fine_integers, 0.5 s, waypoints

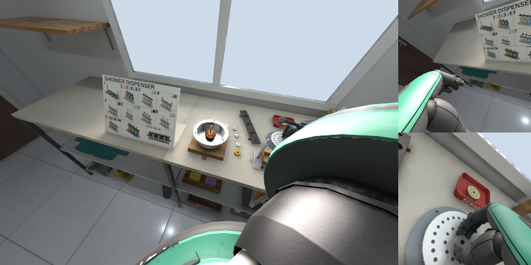R 226 -673 36, 1 -2 -100, 54 -84 3, 18, tips 15 30 124, 24 61 125, 6 64 125, -10 40 63, -21 40 57. L 380 196 391, 0 0 -100, -100 0 0, 96, tips 15 12 123, 21 -106 124, 4 -106 125, -13 -107 122, -28 -104 102. Base. Head -32 45. Camera 82 -43 554, 58 -37 -73, -53 -85 2
22552,-67279,3584,29892,8737,83,1754,1512,3011,12415,2417,6098,12540,647,6432,12522,-978,4016,6298,-2084,3966,5667,38038,19609,39109,-22217,22211,-5,9600,1511,1200,12309,2106,-10570,12422,399,-10625,12528,-1252,-10686,12156,-2814,-10441,10219,0,0,0,-5565,7848

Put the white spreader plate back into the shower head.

29325,-62069,9584,28560,12522,232,254,1612,3911,12115,2317,5598,12340,647,5932,12322,-968,4107,5724,-2115,4099,5253,38023,19627,39127,-22224,22215,21,9600,1511,1200,12309,2106,-10570,12422,399,-10625,12528,-1252,-10686,12156,-2814,-10441,10220,-55,-30,6,-5570,7841
